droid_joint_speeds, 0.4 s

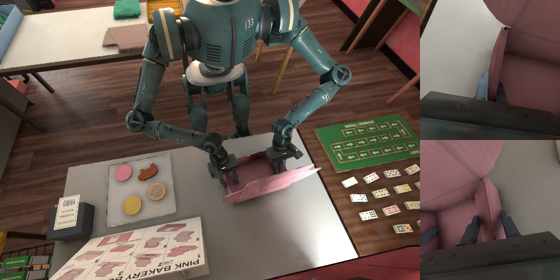R joints 42 34 -62 103 34 -67 62, 516 -98 54, 50 23 -83, 3 -97 -25, 43. L joints 61 35 -89 100 34 -70 77, 509 130 25, 49 1 -87, 3 -100 0, 9. Torso joints 368. Base. Camera 729 -233 831, -48 12 -87, 26 97 -1

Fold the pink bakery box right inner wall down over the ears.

[0.11, -0.09, -0.22, -0.07, -0.24, -0.30, 0.02, 0.76, 0.00, 0.00, 0.00, 0.00, 0.00, 0.00, 0.00, 1.00, 0.000, 0.000, 0.000, 0.000]
